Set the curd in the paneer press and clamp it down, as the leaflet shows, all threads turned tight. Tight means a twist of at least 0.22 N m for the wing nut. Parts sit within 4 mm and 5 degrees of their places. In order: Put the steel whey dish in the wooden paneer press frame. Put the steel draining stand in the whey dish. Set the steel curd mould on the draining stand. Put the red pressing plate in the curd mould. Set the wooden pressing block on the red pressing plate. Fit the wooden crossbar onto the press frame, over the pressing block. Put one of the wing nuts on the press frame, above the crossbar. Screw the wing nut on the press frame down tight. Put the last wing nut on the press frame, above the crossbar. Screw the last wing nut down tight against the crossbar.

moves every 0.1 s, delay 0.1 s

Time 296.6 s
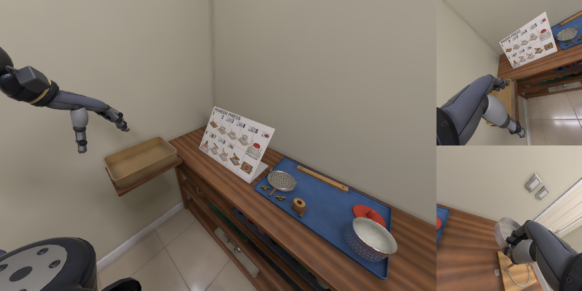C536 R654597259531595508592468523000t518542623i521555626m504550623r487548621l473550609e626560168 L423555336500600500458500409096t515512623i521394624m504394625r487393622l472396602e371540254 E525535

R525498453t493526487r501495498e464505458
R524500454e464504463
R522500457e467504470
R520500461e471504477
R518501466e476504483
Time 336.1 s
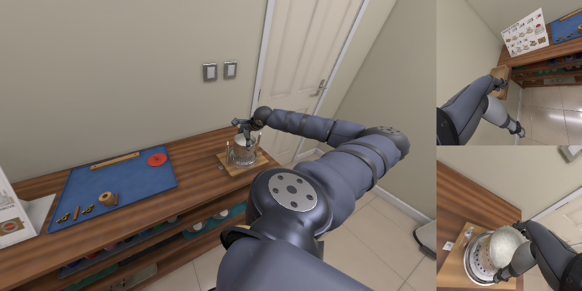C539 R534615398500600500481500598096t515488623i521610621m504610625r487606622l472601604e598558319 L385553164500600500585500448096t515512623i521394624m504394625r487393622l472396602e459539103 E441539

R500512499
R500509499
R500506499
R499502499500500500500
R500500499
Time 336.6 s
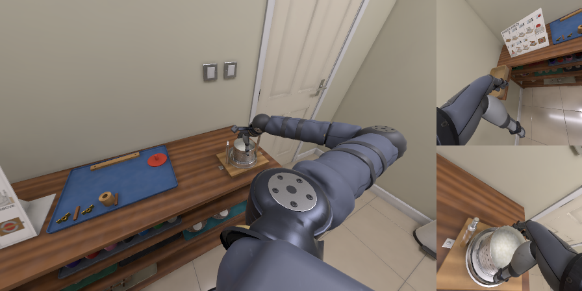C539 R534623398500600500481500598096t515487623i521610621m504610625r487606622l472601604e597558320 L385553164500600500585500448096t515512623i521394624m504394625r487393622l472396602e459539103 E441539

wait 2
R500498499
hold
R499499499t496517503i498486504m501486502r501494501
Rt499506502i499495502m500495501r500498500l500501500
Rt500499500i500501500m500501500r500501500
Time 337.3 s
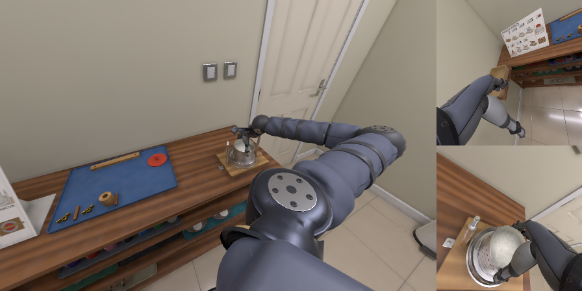C539 R534623398500600500481500598096t515487622i521610621m504610625r487606622l472601604e597558321 L385553164500600500585500448096t515512623i521394624m504394625r487393622l472396602e459539103 E441539

Rt501499500i500503498m500503498r500503499l500502499
Rt501500500i500504497m500504497r500504498l500503499
R501500500t501499500i500504497m500505497r500505497l500503498
Rt500491495i500512492m500509494r501507495l500511492
Rt505487491i500509494m500506495r500508495
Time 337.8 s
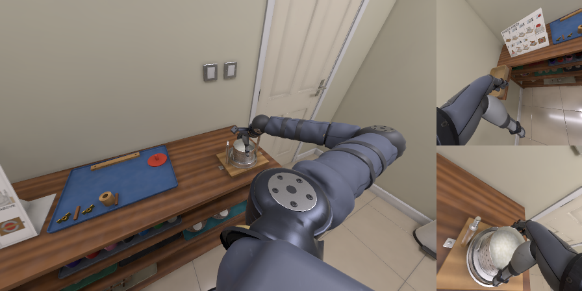C539 R534623398500600500481500598096t515483621i521614618m504614623r487609620l472603603e597558321 L385553164500600500585500448096t515512623i521394624m504394625r487393622l472396602e459539104 E441539

Rt500492494i500504498m500503497r500507496
Rt498499498i500497502m500500499l499504496
Rt497503501i500495504m500499500r500502499
Rt499503501
R500499500
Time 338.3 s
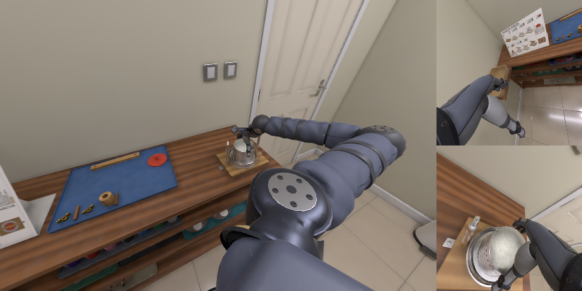C539 R534623398500600500481500598096t515475616i521619616m504619618r487618615l472613596e597558321 L385553164500600500585500448096t515512623i521394624m504394625r487393622l472396602e459539104 E441539

R500494500e500503499
R498488499e500503499
R491482498
R482479496
R468480494
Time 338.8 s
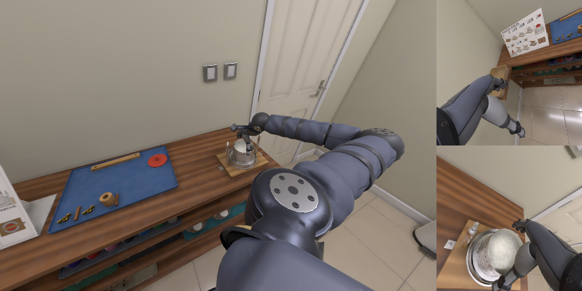C539 R532620398500600500481500598096t515476616i521618617m504618618r487619615l472613596e597560321 L385554164500600500585500448096t515512623i521394624m504394625r487393622l472396602e460539103 E441539

R458484492
R452489491
R450492491
R450494491
R450496492
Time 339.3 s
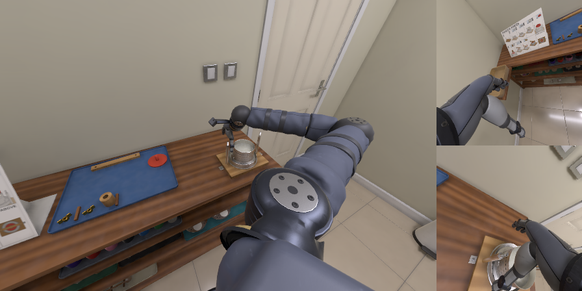C539 R510611394500600500481500598096t515476616i521618617m504618618r487619615l472613596e588559334 L385554164500600500585500448096t515512623i521394624m504394625r487393622l472396602e460539103 E441539

R449498494
R449501496
R449505499
R450507501
R450510503
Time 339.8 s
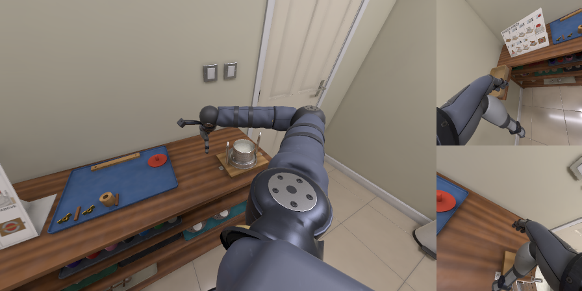C539 R482611391500600500481500598096t515476616i521618617m504618618r487619615l472613596e567559351 L385554164500600500585500448096t515512623i521394624m504394625r487393622l472396602e460539103 E441539

R451512504500500501500e453500519
R451512505e453499516
R451512506
R451513506
R451513506
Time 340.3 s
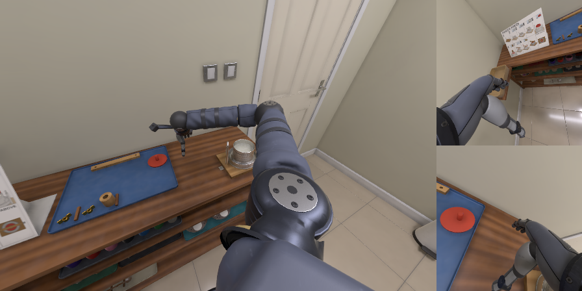C539 R455618393500600500481500598096t515476616i521618617m504618618r487619615l472613596e540559361 L385554164500600500585500448096t515512623i521394624m504394625r487393622l472396602e460539103 E441539

R451513506
R452513505e450505498
R455513505e451504495
R459511505
R467510504
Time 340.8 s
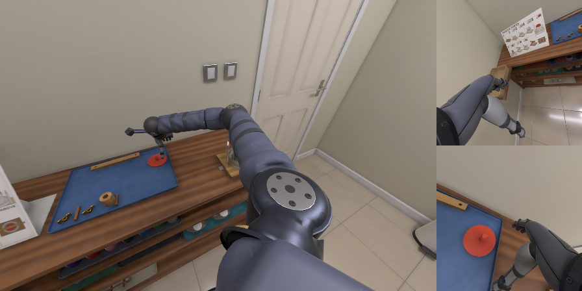C539 R428625396500600500481500598096t515476616i521618617m504618618r487619615l472613596e512562361 L385554164500600500585500448096t515512623i521394624m504394625r487393622l472396602e460539103 E441539

R474508503
R481504503
R488503502
R495501500500500500500
R499500500
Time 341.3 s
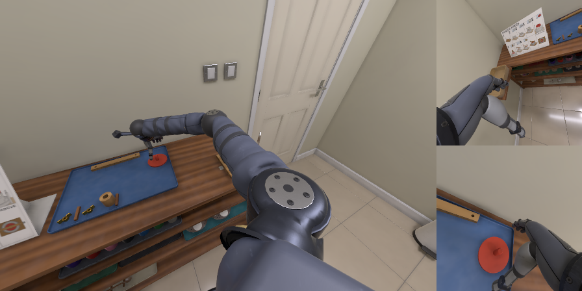C539 R415628398500600500481500598096t515476616i521618617m504618618r487619615l472613596e498565357 L385554164500600500585500448096t515512623i521394624m504394625r487393622l472396602e460539103 E441539

hold
hold
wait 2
R500501501
hold
hold
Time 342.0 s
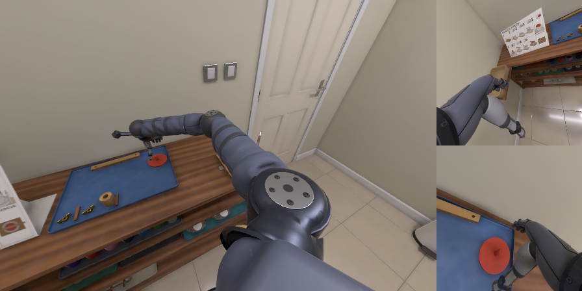C539 R414629398500600500481500598096t515476616i521618617m504618618r487619615l472613596e497565357 L385554164500600500585500448096t515512623i521394624m504394625r487393622l472396602e460539103 E441539

hold
Ri500499500
Rt500502502i501497502m500498501r500492502
Rt502506505i502493505m501494504r500457502l501481509
Rt500510506i502490506m502490506r501428477l504444505
Rt500510505i501491505m502490506r502437456l507429478
Rt499507503r501466456l505449455
Rl503481463
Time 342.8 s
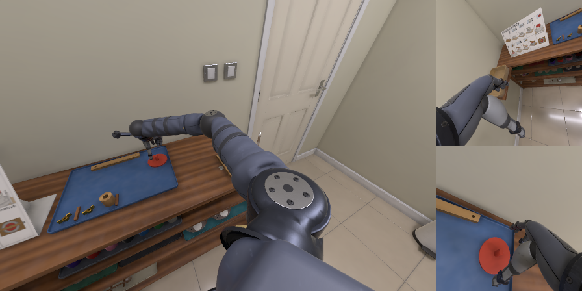C539 R414629398500600500481500598096t516485622i523608623m506609624r489548595l476557600e497565357 L385554164500600500585500448096t515512623i521394624m504394625r487393622l472396602e460539103 E441539

Rr501498492l500498483
Rl501500496
Rr501500498
Rr500500498l501500498
Rr500500498
Rr500500498
Rr500500498l500500499
